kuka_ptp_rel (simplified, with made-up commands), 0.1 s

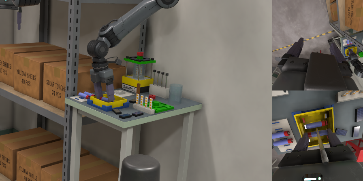R joints 17 20 -85 71 -35 -60 -9, 190 -127 820, 0 -21 -98, -86 -51 11, 64. L joints -3 -9 18 107 -34 -103 15, 392 279 1072, 0 0 -100, 0 -100 0, 94. Torso joints 736. Base. Camera -1610 219 1339, 94 -25 -25, -24 -97 8

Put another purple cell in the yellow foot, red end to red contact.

R: PTP_REL {A1 0.56, A2 1.02, A3 -2.42, A4 1.25, A5 3.34, A6 0.80, A7 -0.27}
R: GRIP(55.3)
